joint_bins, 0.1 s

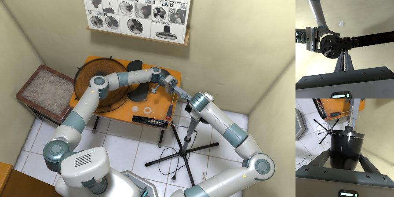R joints 97 42 -85 115 -102 96 -7, 627 -214 983, 34 -10 -94, 92 -19 35, 106. L joints 73 16 -93 57 2 63 -20, 679 -120 932, -22 -97 6, 0 -6 -100, 5. Torso joints 626. Base. Camera 29 -257 2259, 37 23 -90, 48 -88 -3

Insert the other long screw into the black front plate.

128 128 128 128 128 128 128 192 128 128 128 128 128 128 128 11 128 128 128 128
